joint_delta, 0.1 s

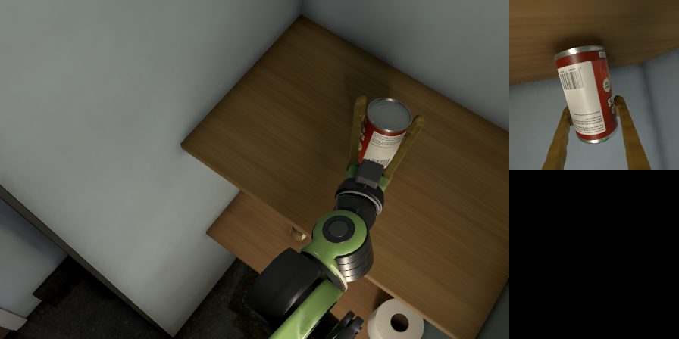R joints -29 5 108 67 23 -69, 721 475 597, 63 76 -16, -77 64 0, 78. Torso joints 12. Camera 386 121 1317, 12 41 -90, 95 -30 -1

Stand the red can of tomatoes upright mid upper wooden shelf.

R503493502496503502496
